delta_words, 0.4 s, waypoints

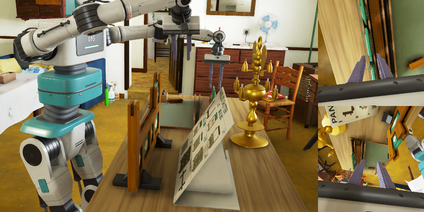R 92 185 1278, 8 84 54, -100 4 9, 38. L 308 406 1735, -2 99 -11, -99 0 12, 36. Base. Camera 546, 1 29 96, 100 -3 0

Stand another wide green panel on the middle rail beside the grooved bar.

R right 0 tipaway 0 L down 54 near 7 tipaway 1 ccw 1 tipright 1 B500500500
